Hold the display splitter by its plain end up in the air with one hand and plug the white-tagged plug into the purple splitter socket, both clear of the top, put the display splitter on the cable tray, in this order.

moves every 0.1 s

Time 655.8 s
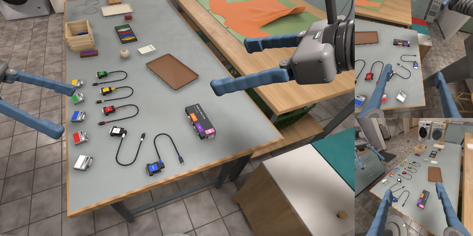C552 R526560331438557553558487581124e633571282 L437584321574567507519489403124e352578252

R500500500500500500468 L500500500500500500468
R501502501500499500500 L504502505500498500500
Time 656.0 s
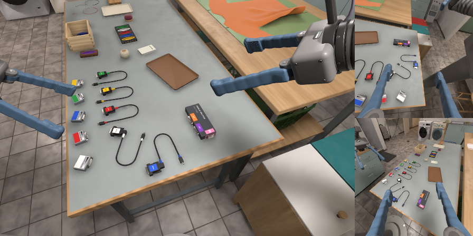C552 R526561331438557553558487581124e633571282 L437584321574567507519489403124e352578252

R503504503499498499500 L510504512499494501500
R506508505499497499500 L519508521498490502500
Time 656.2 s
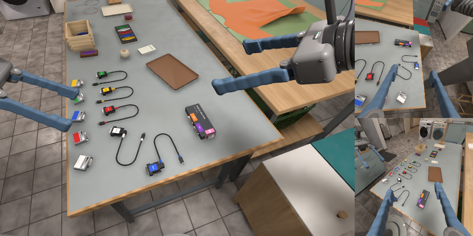C552 R526561331437558552557487582106e633572281 L439584323573567509523488403092e352578253

R508510507499496499500 L526510529497486503500
R510512507499496499500 L529512534497483503500e502486529
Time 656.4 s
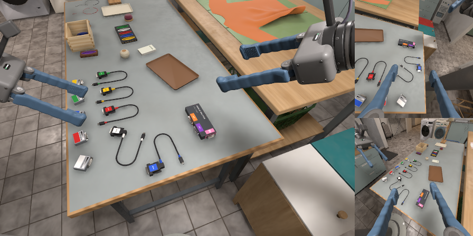C552 R527563332437558551555488583092e634572280 L443586327572569512529487405092e351573256

R510512508499496498500 L529512535497482503500e510505536
R510513508498495498500 L530512536497482503500e518522543
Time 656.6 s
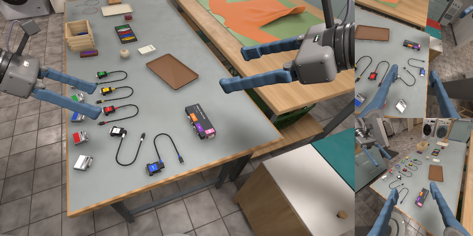C552 R529565334436559549553488584092e635573278 L448588333568571518539486409092e352573262

R512515510498494498500 L533513537497481503500e524527549
R515518512498493498500 L536514540497479504500e531527554
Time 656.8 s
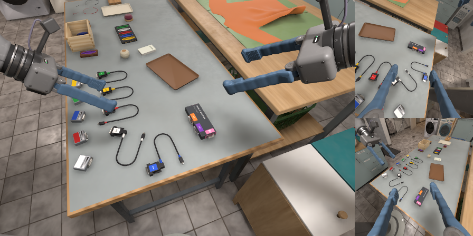C552 R532568336435561545549488587092e636574276 L455591341564573525552484416092e356577270

R517520514498492497500 L538515539497478504500
R518522515498491497500 L539515538497477504500
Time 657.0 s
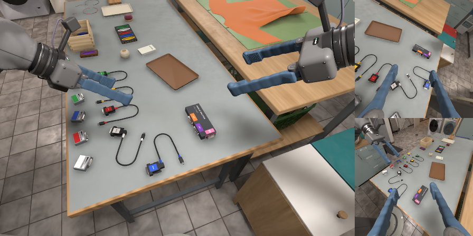C552 R534571338434562542545488588092e637575274 L459593346559575530560484422092e362582280

R518523515497491497500 L539516534496477504500
R518523514497491497500 L539516530496477505500
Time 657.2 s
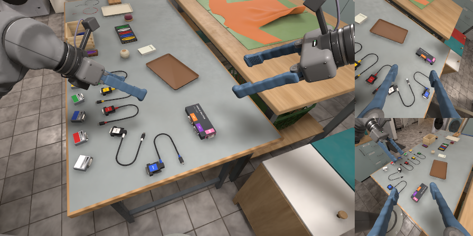C552 R537575340433564537540489591092e638576272 L466596352553577536570483431092e369585289

R518522514497491497500 L538516526496477505500
R518523513497492497500 L538516522497477505500
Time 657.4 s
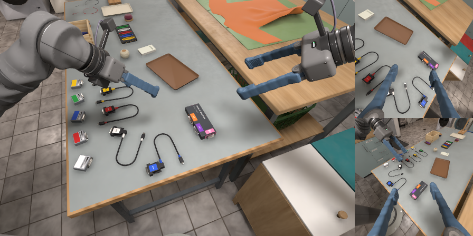C552 R541580343432567531533491594092e638576272 L474600358544580541582484445092e377586298

R518523513498492497500 L538516519497477504500e544491544
R518523514498491496500 L537516516496477504500e542480543
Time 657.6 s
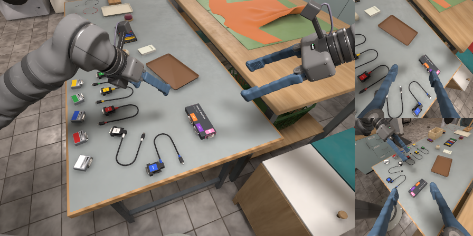C552 R544584346432568526528491596092e638576272 L481603361535582545589485457092e385585306

R519523514498491496500 L536516513496477504500e542472542
R519522514497491496500 L535516511496477505500e545469540
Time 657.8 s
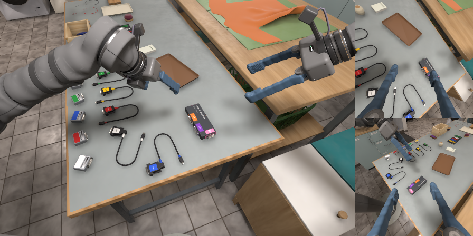C552 R546587347432570522524492597092e637576273 L486605363529584547593486467092e392581313

R519522513497492497500 L535516508496478505500e548465537
R518522513497491497500 L535516507496478505500e552463534
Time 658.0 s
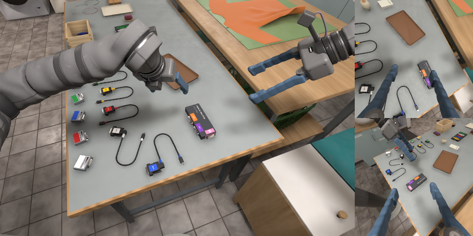C552 R551592350432572516517494598092e636576274 L494609365518586548598489484092e400575320

R518523513498491497500 L535516506496478504500e555465529
R518523513498491496500 L535516504496477504500e559467525
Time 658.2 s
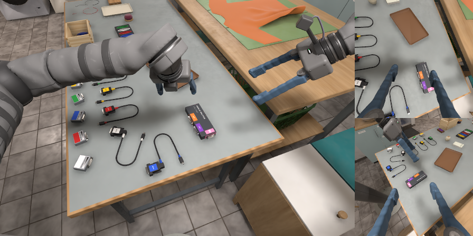C552 R554596353432573511511495599092e636576276 L500611366509588548600491497092e410569326

R518523513498492496500 L535517504496477504500e562470520
R518522513497492496500 L535519504495478504500e564473515
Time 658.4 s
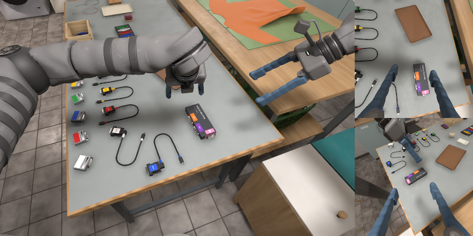C552 R557600355434575507506496600092e634576278 L506615367500589546599494512092e420563330

R517519512498493497500 L534524505496479504500e563480510
R515517511498493497500 L532531506496480504500e561488505
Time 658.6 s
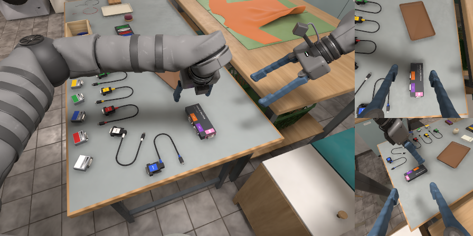C552 R560603357435576502501498600092e633575280 L512619368491590543597497525092e432559332

R512515509499494497500 L524538506497484503500e548496501
R511513507499495497500 L513542507498490501500e531502499
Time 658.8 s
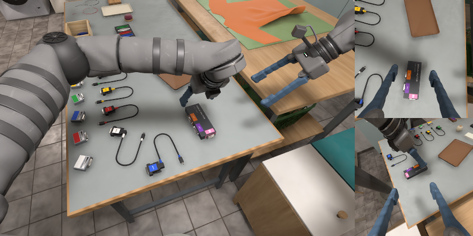C552 R562606359436577499497499600092e632574282 L516626369485591540594500534092e442558332

R508510506499496498500 L504539506e514504499
R506508505 L500533505e506504499
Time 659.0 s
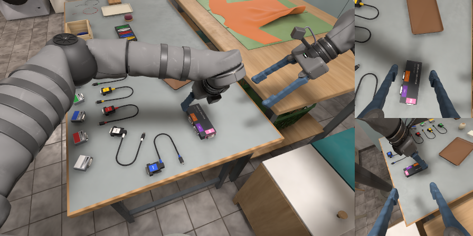C552 R564608360437577497495499600092e631574284 L517633370484591539593500537092e446558332

R504505503499498499500 L499522503e502503500
R503503501
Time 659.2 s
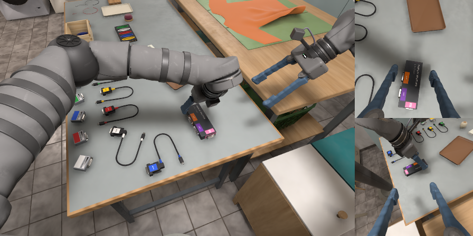C552 R564608360437577496494500600092e630574285 L517636371484591539593500536092e446559332

hold
hold
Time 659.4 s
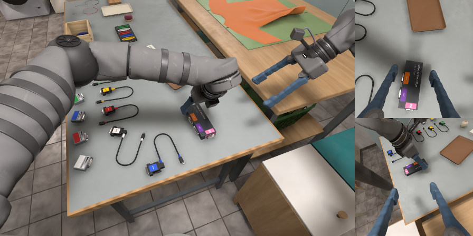C552 R564609360437578496493500600092e630574285 L516637371485591539593500536092e446559332

L500500500500500500500
L500500500500500500490
L499505502
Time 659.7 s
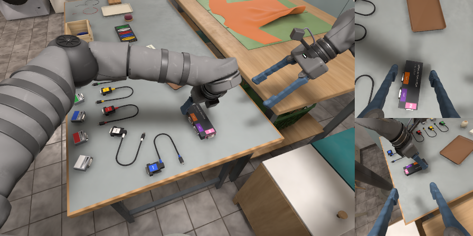C552 R564609360437578496493500600092e630574285 L516637371485591539593500536092e446559332

L498512505e502499500
L496518507e504498500
